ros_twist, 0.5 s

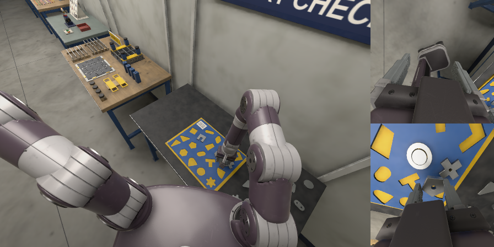R 373 -160 69, 0 0 -100, -17 -99 0, 48. L 169 461 195, 0 0 -100, 84 -54 0, 94. Base. Camera 15 11 874, 59 8 -80, 13 -99 0

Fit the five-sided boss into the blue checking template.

right_twist: {linear: {x: 0.148, y: 0.246, z: -0.012}, angular: {x: 0.00, y: 0.01, z: 0.23}}
right_gripper: {position: 0.038}
left_twist: {linear: {x: 0.000, y: 0.001, z: 0.000}, angular: {x: 0.00, y: 0.00, z: 0.00}}
left_gripper: {position: 0.094}
cmd_vel: {linear: {x: 0.000, y: 0.000}, angular: {z: 0.000}}
